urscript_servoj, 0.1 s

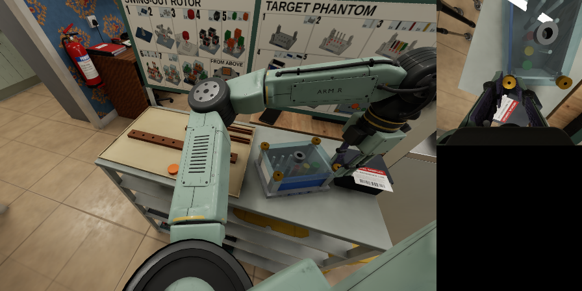R joints 20 102 71 105 -108 -105 154, 348 -439 980, 0 0 -100, 97 -24 0, 24. Torso joints 618. Base. Head -23 47. Camera 229 -31 1347, 63 -27 -73, -39 -92 0
servoj([0.3513, 1.7883, 1.2393, 1.8334, -1.8775, -1.8251, 2.6959])
rq_move(204)
set_torso([0.618])
set_base([0.000, 0.000, 0.0000])
set_head([-0.4007, 0.8209])

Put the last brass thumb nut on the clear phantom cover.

servoj([0.3483, 1.7926, 1.2461, 1.8365, -1.8798, -1.8165, 2.6838])
rq_move(182)
set_base([0.000, 0.000, 0.0003])
